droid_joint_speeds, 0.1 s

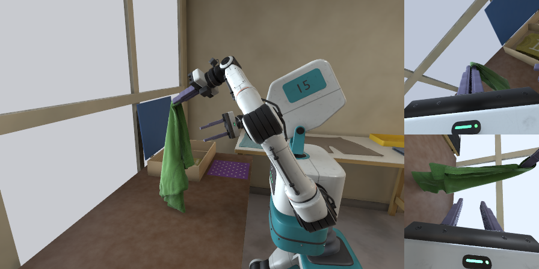R joints 149 74 -108 139 -106 48 -20, 458 -159 348, 86 45 -26, 34 -11 94, 50. L joints 148 10 -93 67 -84 77 -162, 543 -10 521, 85 -18 -50, -44 -77 -46, 3. Torso joints 202. Base. Camera 249 846 631, 21 -94 -27, -98 -22 0

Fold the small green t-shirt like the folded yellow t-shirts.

[0.00, -0.02, 0.00, -0.01, -0.01, 0.00, 0.01, 0.61, -0.01, 0.01, 0.00, 0.01, 0.00, 0.00, 0.00, 0.96, 0.000, 0.000, 0.000, 0.00]
